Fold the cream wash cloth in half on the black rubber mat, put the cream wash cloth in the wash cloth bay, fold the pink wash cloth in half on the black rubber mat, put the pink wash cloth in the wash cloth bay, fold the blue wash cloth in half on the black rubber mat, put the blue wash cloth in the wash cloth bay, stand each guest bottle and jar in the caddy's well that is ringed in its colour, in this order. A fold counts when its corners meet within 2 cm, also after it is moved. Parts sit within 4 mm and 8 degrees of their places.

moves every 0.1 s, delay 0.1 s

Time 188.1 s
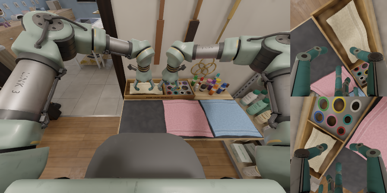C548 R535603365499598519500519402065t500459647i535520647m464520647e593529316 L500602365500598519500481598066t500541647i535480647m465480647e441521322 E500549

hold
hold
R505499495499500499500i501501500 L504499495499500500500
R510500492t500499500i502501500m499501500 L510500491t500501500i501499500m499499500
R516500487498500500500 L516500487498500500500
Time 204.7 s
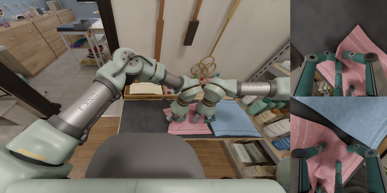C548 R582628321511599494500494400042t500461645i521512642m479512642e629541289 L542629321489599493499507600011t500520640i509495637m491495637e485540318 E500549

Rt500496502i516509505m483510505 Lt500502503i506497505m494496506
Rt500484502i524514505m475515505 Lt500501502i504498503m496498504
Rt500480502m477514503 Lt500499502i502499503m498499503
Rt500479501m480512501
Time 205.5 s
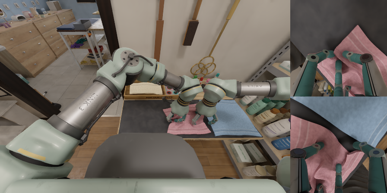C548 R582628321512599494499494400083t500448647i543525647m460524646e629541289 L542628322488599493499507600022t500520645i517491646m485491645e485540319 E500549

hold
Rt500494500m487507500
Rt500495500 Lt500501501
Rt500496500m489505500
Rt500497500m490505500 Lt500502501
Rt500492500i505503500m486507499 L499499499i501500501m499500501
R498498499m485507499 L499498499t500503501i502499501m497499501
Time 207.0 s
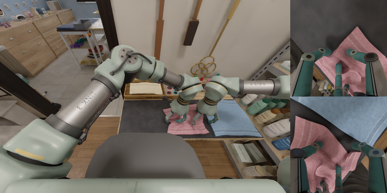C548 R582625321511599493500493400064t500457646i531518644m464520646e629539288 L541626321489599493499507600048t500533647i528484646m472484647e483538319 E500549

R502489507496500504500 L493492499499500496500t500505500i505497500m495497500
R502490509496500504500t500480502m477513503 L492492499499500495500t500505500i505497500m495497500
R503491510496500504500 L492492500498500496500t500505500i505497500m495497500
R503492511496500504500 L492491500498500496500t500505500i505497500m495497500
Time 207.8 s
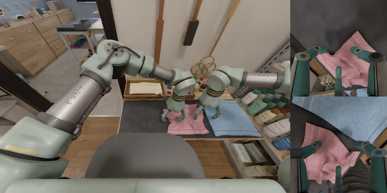C548 R584620327503599485500485401095t500444647i548528647m452528646e628537288 L538621322497599488499512599073t500545647i539478646m461478647e473536322 E500549

R504497513 L494492503494500498500t500505500i504497500m496498500
R504497512497500501500 L494494503494500498500i503498500m497498500
R504498511497500501500 L494495504494500499500t500503500i503498500m497498500
R503499509496501500500 L494497504495500499500
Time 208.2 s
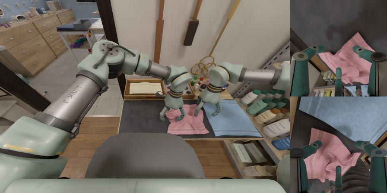C548 R586619331501598481501481402095t500444647i548528647m452528646e627537291 L536619323500598482500518598083t500550647i543475647m457475647e470537323 E500549

R503500508496501500500 L494499504496500500500t500502500i502499500m498499500
R502501507497500500500 L495501504497500500500i502499500m498499500
R502502506497500500500 L495503504497500500500t500502500
R502504505497500500500 L495504504497500500500
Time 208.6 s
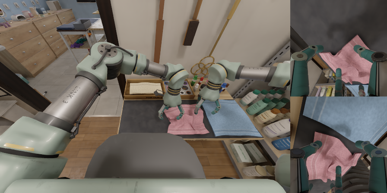C548 R587620334500597477500477403095t500444647i548528647m452528646e625538293 L535619324500597477500523597088t500552647i545474647m455474647e470539324 E500549

R501504504 L495505504
L496503502498500500500
R500500501499500500500
hold
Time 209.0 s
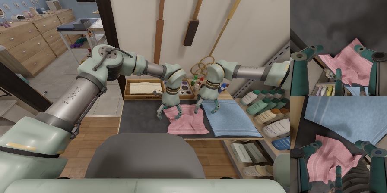C548 R588621335500597475500475403095t500444647i548528647m452528646e623538295 L534621326500597474500526597089t500553647i545474646m455474647e469540324 E500549

hold
hold
R499503499 L499504498
R500508499 L499508498
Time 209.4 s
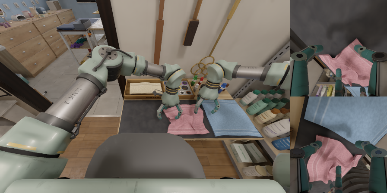C548 R588621335500597474500474403095t500444647i548528647m452528646e623538295 L534621326500597474500526597089t500553647i545474646m455474647e469541324 E500549

R500511499 L499511498
R500511499 L499511498
R499507499 L499508498
R499504499 L499505499
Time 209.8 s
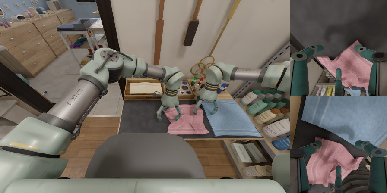C548 R588625335500597474500474403095t500445647i548528647m452528646e623540296 L534625325500597474500526597089t500553647i545474646m455474647e469543324 E500549

R499502499 L499502500
R499501500 L498501502
R499501501 L498501504
R499501502t500498500 L497501506500500500500
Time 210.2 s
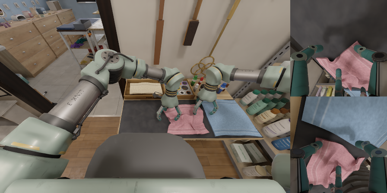C548 R588625336500597475500475403094t500446646i548528647m452528646e623541296 L534626326500597474500526597088t500551646i545474646m455474647e470544324 E500549

R498501502 L497500507
R498501502500500500500t500496500 L496500509
R498500503t500494500 L496500510501500500500t500505501
R498500504501499500500 L496500510
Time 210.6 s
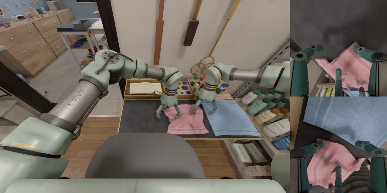C548 R588626337500597475500475403092t500448646i548528647m452528646e623541297 L533626329500597474500526597087t500549646i545474646m455474647e470544325 E500549

R498500505501499500500t500492501 L496500511502500500500t500506501
R498501505502499500500t500491501 L495501512t500507500
R498501505 L495501512502499500500t500508500
R498501505502500500500t500490500 L495501512503499500500
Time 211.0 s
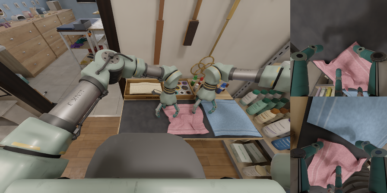C548 R588626338500597477500477403092t500448647i548528647m452528646e622541297 L532626332500597476500524597087t500550647i545474646m455474647e469544325 E500549

R498502505503500500500t500489500 L496501513503499500500t500508500
R498502506503500500500t500488499 L496502513503500500500t500508500
R498502505503500500500t500488499 L496502513503500500500t500508500
R498502505503499500500t500487499 L496502512504500500500
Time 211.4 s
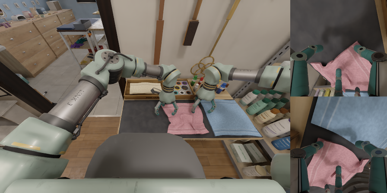C548 R587626340500598480500480402094t500446647i548528647m452528646e623541297 L531626336500598479500521598088t500552647i545474646m455474647e469544325 E500549

R498502505504499500500 L495502512504500500500
R498503505504499500500 L495502512504500500500
R498503504504500500500 L495502511504500500500
R499502504504500500500 L495502510504500500500t500508499
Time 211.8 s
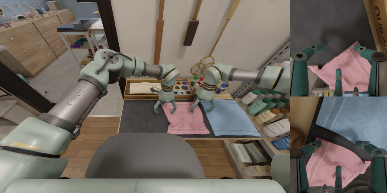C548 R587627341500599484500484401096t500443646i548528647m452528646e623542297 L531627339500599484500516599089t500553647i545474646m455474647e469543325 E500549

R499502503 L496502510504499500500
R499502503503500500500 L496502509504499500500
R499502502503500500500t500494500 L496501508
R499502502t500495500 L496501506503500500500t500505500
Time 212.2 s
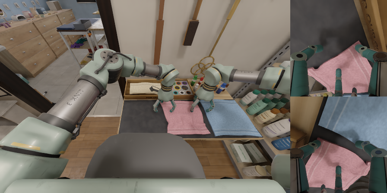C548 R587627342500599488500488401097t500441646i548528647m452528646e624542296 L530627342500599488500512599091t500556646i545474646m455474647e468543325 E500549

Lt500504501
R499501501t500496500 Lt500503501
Rt500496500 Lt500502501
Lt500502500
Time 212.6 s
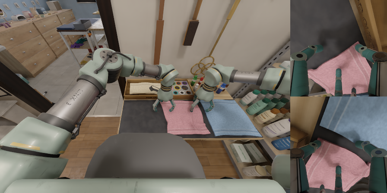C548 R587627343500599490500490401096t500443647i548528647m452528646e624542295 L530628343500599490500510599090t500555647i545474646m455474647e468543325 E500549

Rt500496500 Lt500502500
Rt500496500 Lt500502500
R499499500t500496500 L499499500t500502500
R500497499500499499500 L499497500t500501500
R500495499t500497500 L499494499500500500500
R500493498501498500500 L498491498501501500500
R499490497 L498489497t500501500
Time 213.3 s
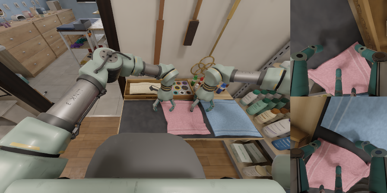C548 R587627343501600490501490400097t500441647i548528647m452528646e624542295 L529627343500599490501510599091t500555647i545474646m455474647e468542325 E500549

R498489495501497500500t500501500 L499489495502503500500t500499500
R497489493502495500500t500504500i497498500m503498500 L501490493502505500500t500498500i497502500m503502500
R496491490502492500500t500511500i488493500m512493500 L503491489502508500500t500492500i490506499m510506499
R494492486503488501500t500506500i496497500m505498500 L507492485503512499500t500495500i497502500m503502500
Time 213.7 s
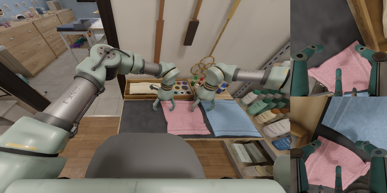C548 R586624341501600492506492400090t500445647i545526647m455526647e626540293 L530624341500600492505508600085t500553647i543475646m457475647e468539324 E500549

R492493482503484501500i498499500m502499500e506493491 L512493480503516499500t500499500
R489493478504481501500t500503500i498499500m502499500 L517494476504519499500t500491499i490506499m510506499
R488494476504479501500t500504500 L519494474504521499500t500497500i499501500m502501500
R488495476504480501500t500505500i496498500m504497500 L519495475504520499500t500495500i498501500m502501500
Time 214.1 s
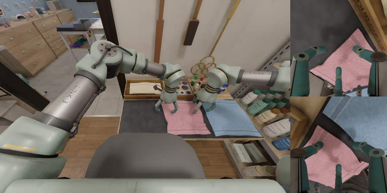C548 R583622335501600496524496403080t500450647i541523647m459523647e628538289 L534622335500600496523504597068t500545646i535480646m465480646e471536323 E500549

R489497478503481501500t500505500i497498500m503498500 L517497478503519498500t500498500
R490499481502484501500t500505500i496498500m504498500 L515500482503516498500t500498500i497502500m503502500
R491501484502486502500t500505500 L513502485502514498500t500492499i489507498m512507498
R492504487501488502500t500502500i497498500 L510504488502512498500t500497500i497502500m504502500
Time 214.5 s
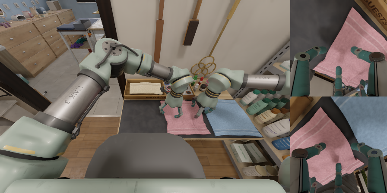C548 R580622329500600499542499409070t500456647i537521647m463521647e630538287 L540622329501600499542500591065t500542646i534480646m466481646e475535322 E500549

R494505489501490502500t500509499i489493498m511493498 L508505490501510498500t500489498i489506497m511506497
R496506492t500502500i499499500m501499500 L506506493t500502501i505497501m495497501
R497506495i501501500 L503506496
R498506498 L500506498
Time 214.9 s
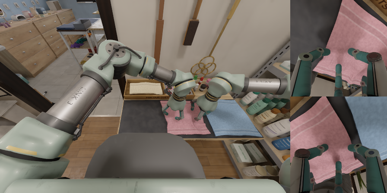C548 R579624327498600500550501413061t500460646i533519646m467519646e631539285 L542624327502600500549499587059t500539646i532482646m468482646e476537321 E500549

R499506499500499500500 L499506499t500502500
R499506499m499501500 L499506499m498499500
R499505499 L499505499
R499503499 L499503499
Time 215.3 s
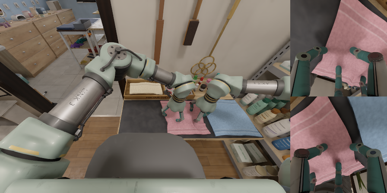C548 R579626327498600500551501414065t500459647i535520646m465520647e631541286 L542626327502600500549499587066t500541647i535480646m465480647e477538321 E500549

hold
hold
hold
R502502499500500501500 L497502499500500499500
R505504499 L496504499
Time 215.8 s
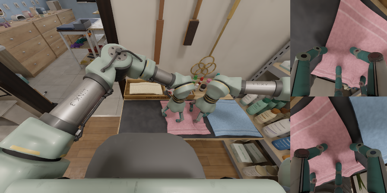C548 R579627327498600500551501414065t500459647i535520646m465520647e631541286 L542627327503600500549499587066t500541647i535480646m464480647e477539322 E500549

R506506499 L495506499
R504505499 L497505499
hold
Ri503501501
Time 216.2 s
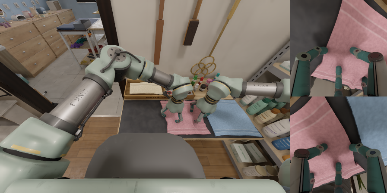C548 R580628327497600500551501414064t500459647i533519646m464520647e631542285 L541628327503600500549499587065t500541647i534480646m464480647e476540322 E500549

Ri504502501 L499501499
hold
Rt500502500i502500501m503499500 Lt500497500i499500501m503501500
Rt500507498i493496499m509495498 Lt500492499i491505499m510505498
Rt500515497i484490496m518490495 Lt500483496i480511495m521511494
Rt500519494i478487492m524487491 Lt500479493i474515490m526515490
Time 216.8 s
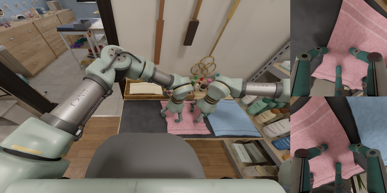C548 R581629327498600500551501414054t500465645i531518645m470517645e632542285 L541629327503600500549499587051t500534646i530483645m472484645e476540322 E500549

R498501498500500501500t500513497i482489495m516491495 Lt500486496i482510494m516509495
R498500498t500506500i492495499m506497500 Lt500495500i494503499m505503500
Rt500501502i501501503m498502504 Lt500501503i503498504m496498504
Rt500499502i504502504m496503504 Lt500502503i505497504m495497504
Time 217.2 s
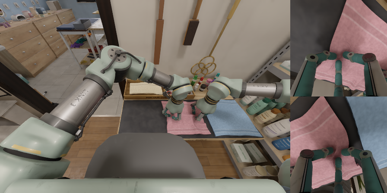C548 R580629327497600500550502414023t500477644i515508642m484509642e631542285 L541629327503600500549499587019t500521643i514492641m486492641e476540322 E500549

Ri504502503m496502503 Lt500502502i504498503m495497503
Rt500497502i506503503m495503502 L499499499t500505502i506497503m494497503
Rt500492502i511507503m490506502 Lt500510502i511494503m490494503
Rt500488502i515509503m487507502 Lt500513502i514492503m487493502
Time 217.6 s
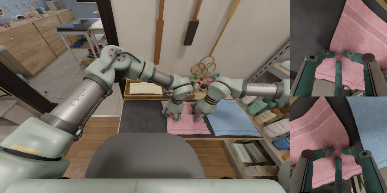C548 R581629327497600500550502414029t500476645i517510644m480511644e632542285 L541629327503600500549499587030t500525645i519490644m480489645e476540322 E500549

Rt500488502i515509503m488507502 Lt500512502i514492503m487493502
Rt500489502i515509503m489506502 Lt500510501i513492502m489494501
Rt500492501i514508503m491505502 Lt500507501i511493502m492495501
Rt500493501i514508503m491505502 Lt500506500i511493502m493496501
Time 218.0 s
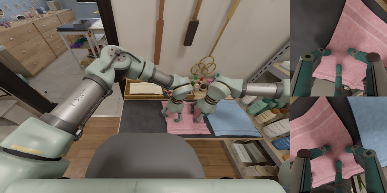C548 R580629327497600500551502414049t500465646i525515645m472517645e632542285 L542629327503600500549498587054t500537647i528484645m469482646e476540322 E500549

Rt500497501i508504503m495502502 Lt500502500i505497501m497498500
Rt500507499i497498500m506496499 Lt500490498i491505498m512507497
Rt500516496i486491496m518489494 Lt500478494i477513491m526515490
Rt500525492i476486489m528484487 Lt500469488i466520481m537521481
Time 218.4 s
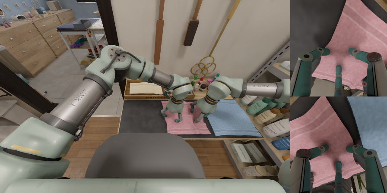C548 R581629327497600500550502414045t500468646i525515645m474515645e632542285 L541629327503600500549499587040t500529645i523487644m476486644e476540322 E500549

Rm523487489 Lt500476490i471517484m528516485
Rt500509498i489494496m509495497 Lt500490497i489507496m510506497
Rt500485506i519511509m481511509 Lt500500503i497500503m501499504
Rt500476507i525515510m478513510 Lt500502503i500498504m498497504
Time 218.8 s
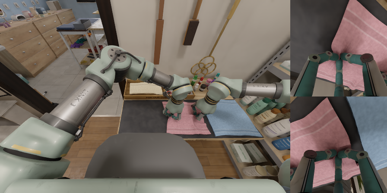C549 R578631327497600500551501414009t500483642i509505639m490505639e630544286 L539630327503600500548499587006t500514641i509497639m490496640e474542321 E500549

Rt500480506i517510507m485509507 Lt500503502i501498503m498497503
Rt500484504i512507504m491506503 Lt500504502i505496503m495496503
Rt500467502i492495498m509495497 Lt500509502i512492504m489493504
Rt500483502i478487489m523487488 Lt500514503i517490505m485491504
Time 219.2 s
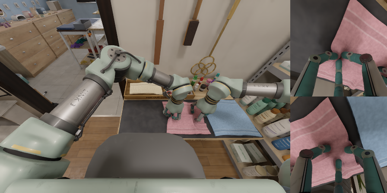C548 R581629327497600500550502414041t500465647i522512645m477513645e632542285 L541629327503600500549499587017t500519644i513493643m486492643e476540322 E500549

Rt500502498i466480477m536479476 Lt500513502
Rt500515495i470483479m530482479 Lt500511502i512493502m490494502
Rt500522492i475487487m525486487 Lt500508502i511494502m492495502
Rt500508500i522519511m477516511 Li511494503
